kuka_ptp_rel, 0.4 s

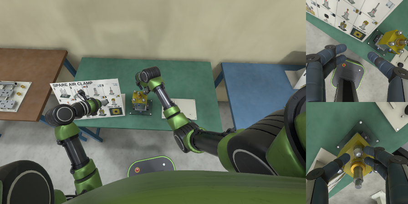R joints -17 13 88 14 -63 158, 584 -42 206, 0 0 -100, -80 -60 0, 25, tips 0 -22 145, 12 21 147, -12 20 147. L joints 12 -14 136 45 -92 103, 442 203 341, 40 -2 -92, 29 -95 14, 39, tips 0 29 146, 12 -27 146, -12 -28 146. Torso joints 816. Base. Camera 95 -11 1001, 44 -8 -89, -19 -98 0

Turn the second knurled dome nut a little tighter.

R: PTP_REL {A1 1.18, A2 2.65, A3 0.77, A4 9.94, A5 -8.83, A6 -15.44}
R: GRIP(24.9)
L: GRIP(39.9)
